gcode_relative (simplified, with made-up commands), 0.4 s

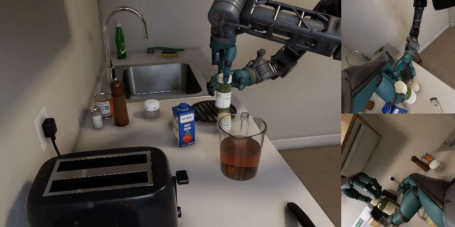R 595 110 173, 34 94 0, 94 -34 -1, 70, tips 15 4 124, 21 89 126, 4 89 125, -12 89 122. L 618 169 233, 1 -1 -100, 17 99 -1, 31, tips 15 -24 124, 24 -70 126, 6 -70 125, -10 -43 56. Camera 841 946 525, -7 -89 -45, -99 10 -5

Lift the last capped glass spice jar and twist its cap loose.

T1 G91 G1 X0.0 Y0.0 Z0.0 A0.0 B0.0 C0.0 S69.9
T2 G91 G1 X-0.5 Y-0.2 Z0.6 A-0.2 B0.2 C-0.4 S16.6
